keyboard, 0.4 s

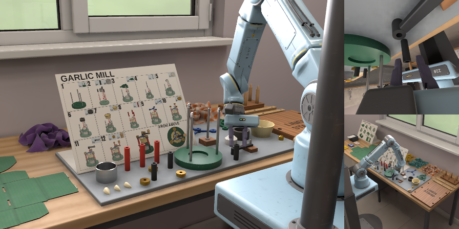R 196 424 1115, -4 87 -50, 100 0 -7, 29. Base. Camera 1252, 0 29 96, 100 -1 0

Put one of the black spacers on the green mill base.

> d2 f11
